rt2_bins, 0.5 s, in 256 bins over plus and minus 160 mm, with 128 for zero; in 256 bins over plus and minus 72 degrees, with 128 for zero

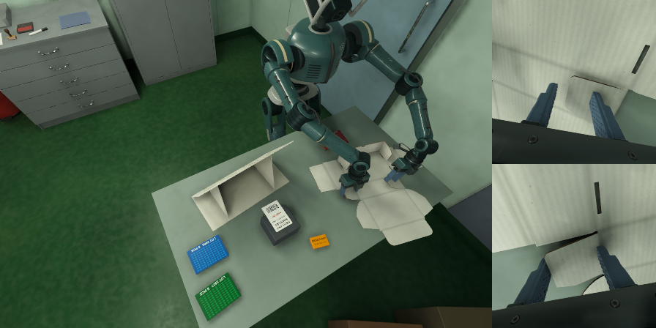R 594 -84 19, 14 6 -99, 15 99 8, 61. L 625 130 28, 7 -33 -94, 18 93 -31, 45. Base. Camera 852 -728 988, -50 24 -83, 41 91 1

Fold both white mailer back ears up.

0 129 134 151 132 128 129 151 128 128 128 128 128 128 150 128 128 128
